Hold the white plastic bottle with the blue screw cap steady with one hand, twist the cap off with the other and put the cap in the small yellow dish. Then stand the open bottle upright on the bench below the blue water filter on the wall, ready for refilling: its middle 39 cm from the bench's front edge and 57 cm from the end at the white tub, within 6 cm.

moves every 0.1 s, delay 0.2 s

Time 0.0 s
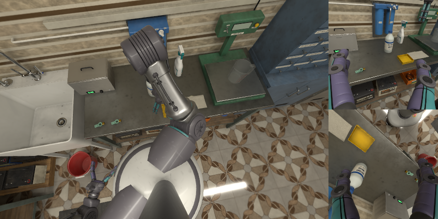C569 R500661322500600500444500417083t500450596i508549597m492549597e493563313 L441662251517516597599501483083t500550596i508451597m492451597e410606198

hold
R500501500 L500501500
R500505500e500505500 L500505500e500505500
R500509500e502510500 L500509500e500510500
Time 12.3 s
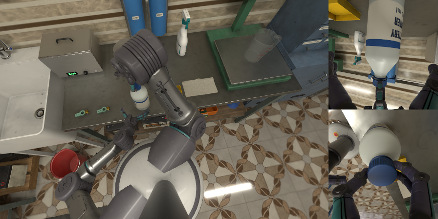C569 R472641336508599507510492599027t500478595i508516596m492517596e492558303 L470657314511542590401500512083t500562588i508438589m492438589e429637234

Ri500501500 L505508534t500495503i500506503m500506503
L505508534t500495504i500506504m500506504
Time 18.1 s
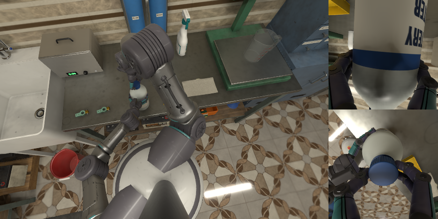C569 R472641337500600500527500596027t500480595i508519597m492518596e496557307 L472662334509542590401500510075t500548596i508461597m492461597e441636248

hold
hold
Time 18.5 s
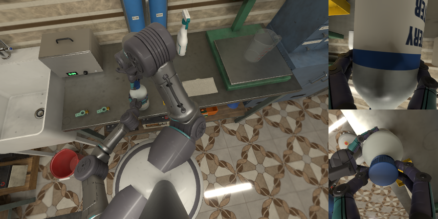C569 R472641337500600500520500598027t500480595i508519597m492518596e497557307 L472662334510542590401500511075t500548596i508461597m492461597e441636248

R500499500500490500500
R500499499500490500500
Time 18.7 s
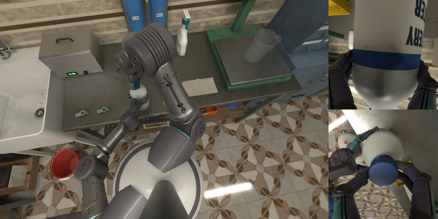C569 R472641337500600500514500599027t500480595i508518597m492518596e497557308 L472662334510542590401500511075t500548596i508461597m492461597e441636248

R500499499500490500500
R501499500500490500500
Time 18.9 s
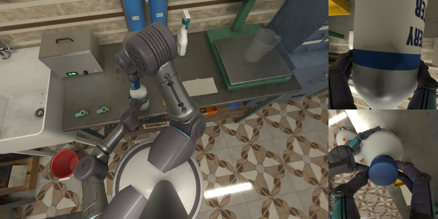C569 R472640337500600500507500600027t500480595i508518597m492518596e498557308 L472662334510542590401500511075t500548596i508461597m492461597e441636248

R501499500500490500500
R500499500500491500500
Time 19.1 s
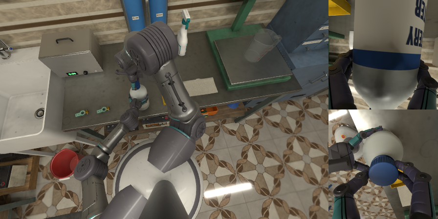C569 R472640337500600500500500600027t500480595i508518597m492518596e498557309 L472662334511542590401500512075t500547596i508461597m492461597e441636248

hold
hold
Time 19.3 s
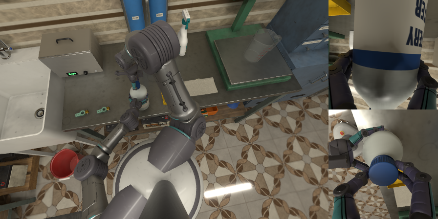C569 R472640337500600500493500600027t500480595i508518597m492518596e499557309 L472662334511542590401500512075t500548596i508461597m492461597e441636248

R500500499500487500500
R500500499500474500500
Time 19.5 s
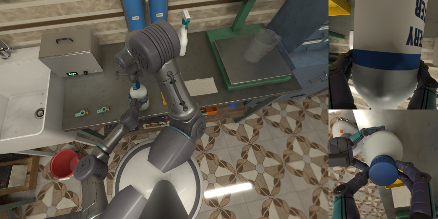C569 R472640337500600500492500600027t500480595i508518597m492518596e499557309 L472662334511542590401500512075t500548596i508461597m492461597e441636248

R501499500500461500500
R501499500500452500500
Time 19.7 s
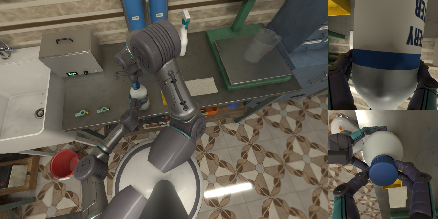C569 R472641337500600500474500596027t500480595i508518597m492518596e500557311 L472662334511542590401500512075t500548596i508461597m492461597e441636248

R500500500500448500500
R500500500500447500500
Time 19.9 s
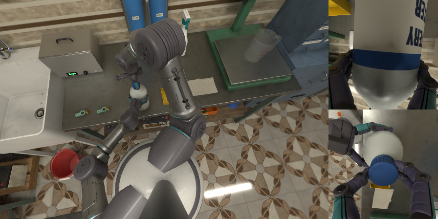C569 R472640337500600500442500582027t500480595i508519597m492518596e503558313 L472662334511542590401500512075t500547596i508461597m492461597e441636248

R500500500500447499500
R500500500500447499500e516509516
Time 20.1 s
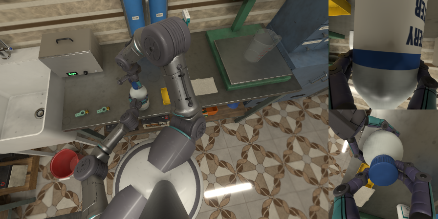C569 R472640337500600500415499553027t500480595i508519597m492518596e506559316 L472662334511542590401500512075t500547596i508461597m492461597e441636248

R500500500500447500500
R500500500500447500500
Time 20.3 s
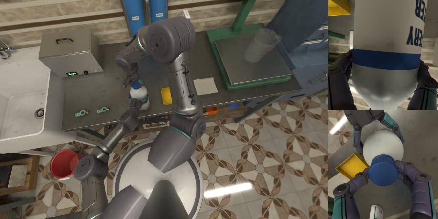C569 R472640337500600500401500516027t500480595i508519597m492518596e509560319 L472662334511542590401500512075t500548596i508461597m492461597e441636248

R501500500500447499500
R500500500500447499500
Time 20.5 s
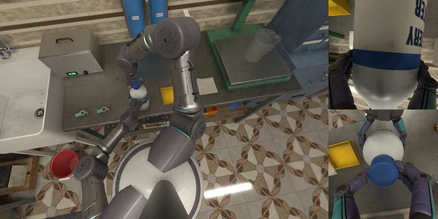C569 R472640337500600500403500477027t500480595i508518597m492518596e513562322 L472662334511542590401500512075t500548596i508461597m492461597e441636248

R500500500500447500500
R500500500500447500500
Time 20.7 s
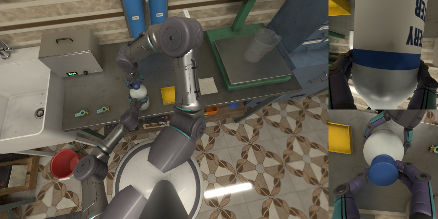C569 R472640337500600500419500442027t500480595i508519597m492518596e515565325 L472662334511542590401500512075t500548596i508461597m492461597e441636248

R500501500500447500500
R500501500500447500500
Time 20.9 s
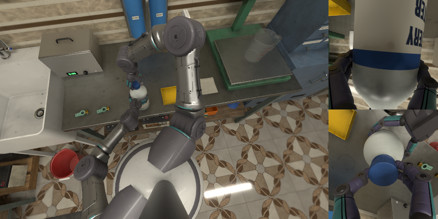C569 R472640337500600500447500415027t500480595i508519597m492518596e517567327 L472662334511542590401500512075t500548596i508461597m492461597e441636248

R501500500500447500500
R501501500501447499500t500533480i500471485m500473487
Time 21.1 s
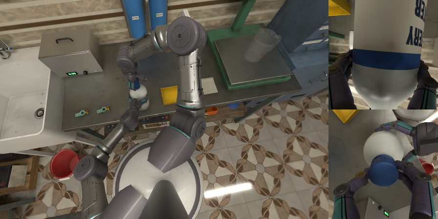C569 R472640337500600500484500401027t500480595i508519597m492518596e519569329 L472662334511542590401500512075t500547596i508461597m492461597e441636248

R500501500501447499500e506512508
R500501500500447500500
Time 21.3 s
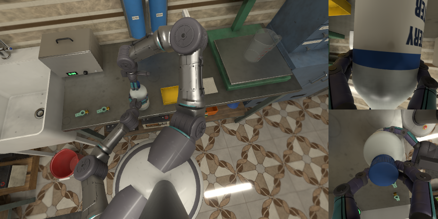C569 R472640337500600500523500403027t500480595i508518597m492518596e521571331 L472662334511542590401500512075t500547596i508461597m492461597e441636248

R500501500500447500500
R500501500500448500500
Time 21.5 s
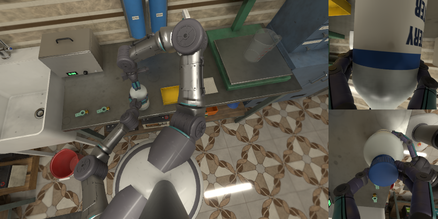C569 R472640337500600500558500419027t500480595i508518597m492518596e522574333 L472662334511542590401500512075t500547596i508461597m492461597e441636248

R500501500500453500500
R501501500500461500500
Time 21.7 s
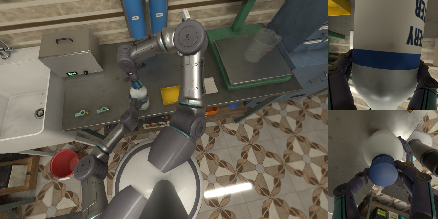C569 R472640337500600500585500447027t500480595i508518597m492518596e523575334 L472662334511542590401500512075t500547596i508461597m492461597e441636248

R501499500500477500500
R500496500
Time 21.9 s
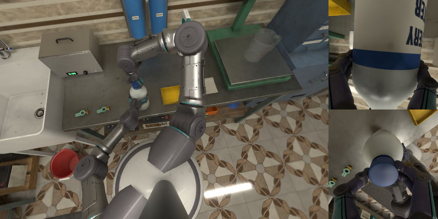C569 R472640337500600500597500474027t500480595i508518597m492518596e523577334 L472662334511542590401500512075t500547596i508461597m492461597e441636248

R500495500
R500494499
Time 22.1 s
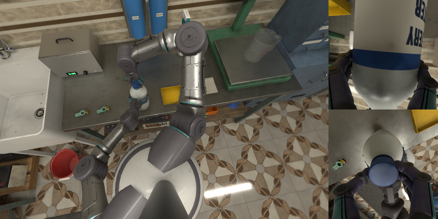C569 R472639337500600500598500481027t500480595i508518597m492518596e524577334 L472662334511542590401500512075t500547596i508461597m492461597e441636248

hold
hold
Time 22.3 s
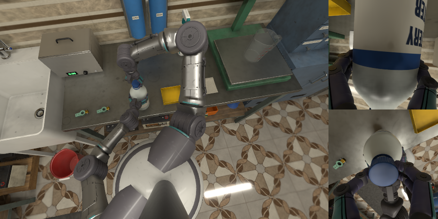C569 R472638337500600500598500481027t500480595i508518597m492518596e524576334 L472662334511542590401500512075t500547596i508461597m492461597e441636248

hold
hold
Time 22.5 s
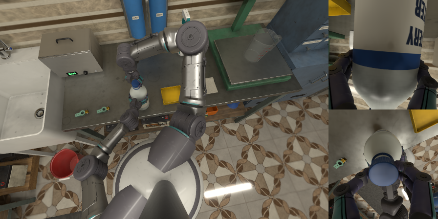C569 R472638337500600500598500481027t500480595i508518597m492518596e524576334 L472662334511542590401500512075t500548596i508461597m492461597e441636248

R501489501500501500500 Lt500467502i500526499m500527499
R503480502501506500500 Lt500489503i500509501m500509501
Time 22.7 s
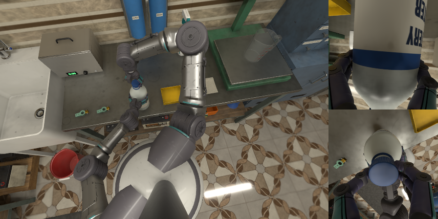C569 R472637337500600500598500480027t500480595i508518597m492518596e524576334 L472662334511542590401500512075t500548596i508461597m492461597e441636248

R512483508503521501500e516498498 Lt500501500i500499500m500499500
R521493514504535502500
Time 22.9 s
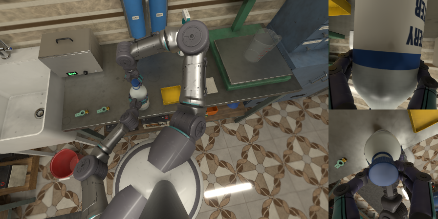C569 R472634337500600501597500477027t500480595i508518597m492518596e525575333 L472662334511542590401500512076t500548596i508461597m492460597e441636248

R526500516504543503500
R527503514505545504500 Lt500500501i500499500m500499500
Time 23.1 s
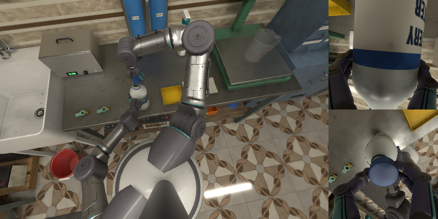C569 R477632340499600504589502454027t500480595i508518597m492518596e531576333 L472662334511542590401500512080t500550596i508460597m492459597e441636248

R525505512505542504500 Lt500502500i500497500m500497500
R524507510504539504500e526519500 Lt500504498i500491500m500492500
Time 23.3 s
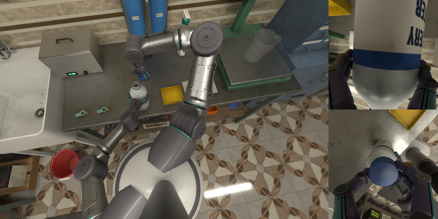C569 R482633344498600507568507427027t500480595i508518597m492518596e537577332 L472662334511542590401500512081t500551596i508459597m492458597e441636248

R522507508503537505500e530549508 Lt500507496i500489498m500489498
R522507507503536505500 Lt500510492i500488495m500489495
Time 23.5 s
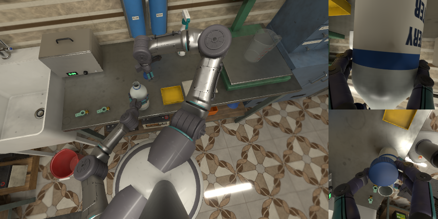C569 R488634346498599511544511411027t500480595i508518597m492518596e542580332 L472662334511542590401500512083t500553595i508455597m492454597e441636248

R522508507504536505500 L500500498t500510492i500489493m500489493
R524510507504539506500e514561495 L499499489t500507494i500489493m500490493
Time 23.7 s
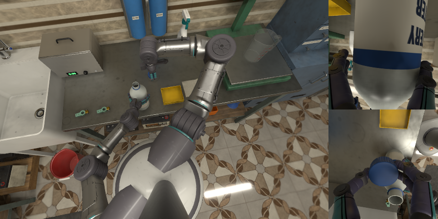C569 R492636348497599514519514403027t500480595i508518597m492518596e548595334 L472662334511542590401500512083t500558592i508448595m492447595e441636247

R526511507504542507500e515550488 L497497478t500503497
R529515508503545509500e518539482 L496492464t500501500
